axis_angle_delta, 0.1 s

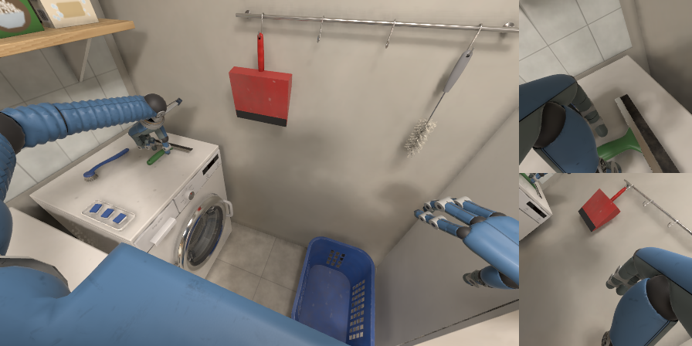R 534 -321 144, 56 7 -82, 57 69 45, 154, tips 26 -17 196, 37 167 198, 7 168 200, -22 168 194. L 688 798 43, 13 0 -99, 0 -100 0, 32, tips 27 -35 198, 27 -115 200, 11 -70 119, -18 -65 106. Camera 96 33 657, 68 27 -68, 37 -93 0

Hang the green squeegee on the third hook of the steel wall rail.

right position: 0.0 0.0 0.0; thumb: 0.0 0.0 0.0; index: 0.0 0.0 0.0; ring: 0.0 0.0 0.0
left position: 0.1 0.0 -0.5; rotation: 0.57 -0.82 0.00 0.7; gripper: 3.2; thumb: 0.0 0.0 0.0; index: 0.0 0.0 0.0; middle: 0.0 0.0 0.0; ring: 0.0 0.0 0.0
